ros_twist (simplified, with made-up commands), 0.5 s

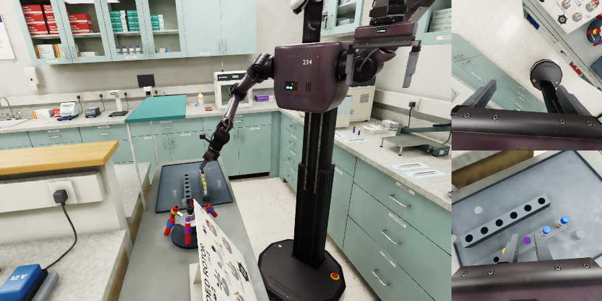R 331 -441 126, 29 -49 -82, -86 -50 0, 27. L 421 353 608, 0 0 -100, 0 -100 0, 110. Base. Camera 1098 518 684, -66 -66 -36, -70 72 -5

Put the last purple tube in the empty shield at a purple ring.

right_twist: {linear: {x: -0.001, y: 0.003, z: -0.001}, angular: {x: 0.00, y: 0.00, z: 0.00}}
right_gripper: {position: 0.027}
left_twist: {linear: {x: 0.000, y: 0.000, z: 0.000}, angular: {x: 0.00, y: 0.00, z: 0.00}}
left_gripper: {position: 0.110}
cmd_vel: {linear: {x: 0.000, y: 0.000}, angular: {z: 0.000}}
